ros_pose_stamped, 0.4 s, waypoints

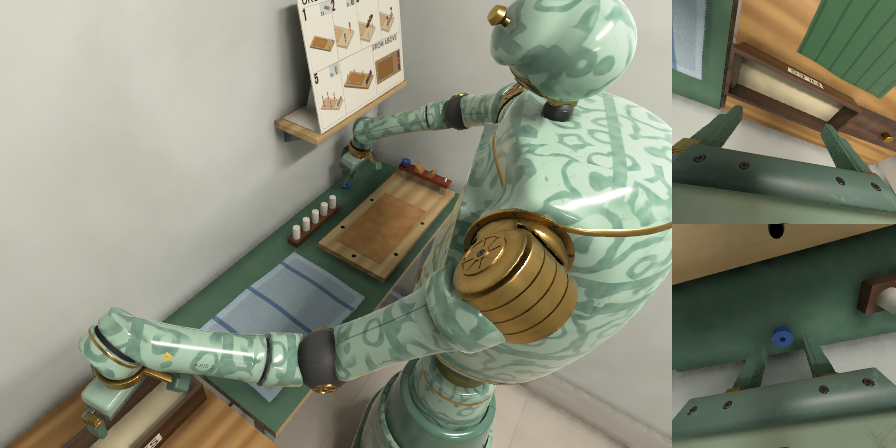R 485 -504 44, 23 -6 -97, 21 98 -1, 50. L 530 418 180, 26 -1 -97, 0 100 -1, 110. Base. Camera 125 608 882, 24 -70 -67, -92 -38 6
right_pose: {position: {x: 0.4846, y: -0.5043, z: 0.0440}, orientation: {x: 0.105, y: 0.987, z: -0.017, w: 0.119}}
right_gripper: {position: 0.0500}
left_pose: {position: {x: 0.5299, y: 0.4185, z: 0.1797}, orientation: {x: 0.000, y: 0.992, z: -0.003, w: 0.129}}
left_gripper: {position: 0.1100}
base: {forward: 0.0000, left: 0.0000, turn_left: 0.000}

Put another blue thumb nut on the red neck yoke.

right_pose: {position: {x: 0.4894, y: -0.5074, z: 0.0177}, orientation: {x: 0.105, y: 0.987, z: -0.017, w: 0.119}}
